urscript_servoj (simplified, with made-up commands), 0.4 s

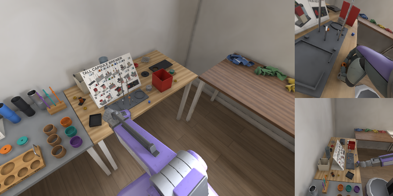R joints -6 65 72 -43 -64 121, 613 -54 -5, 25 0 -97, -1 -100 -1, 0, tips 18 34 103, 19 60 103, 6 35 84, -9 31 76, -18 32 68. Torso joints 717. Base. Camera 21 128 894, 55 -36 -75, -55 -84 0
servoj([-0.1111, 1.1408, 0.072, -0.7554, -1.1140, 2.1112])
rq_move(255)
set_thumb([0.018, 0.034, 0.103])
set_index([0.019, 0.060, 0.103])
set_middle([0.006, 0.035, 0.084])
set_ring([-0.009, 0.031, 0.076])
set_little([-0.018, 0.032, 0.068])
set_torso([0.717])
set_base([0.000, 0.000, 0.0000])

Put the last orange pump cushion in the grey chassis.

servoj([-0.1105, 1.1509, 0.068, -0.7530, -1.1184, 2.0998])
set_thumb([0.018, 0.035, 0.102])
set_index([0.019, 0.058, 0.102])
set_middle([0.006, 0.032, 0.078])
set_ring([-0.009, 0.029, 0.070])
set_little([-0.016, 0.030, 0.061])
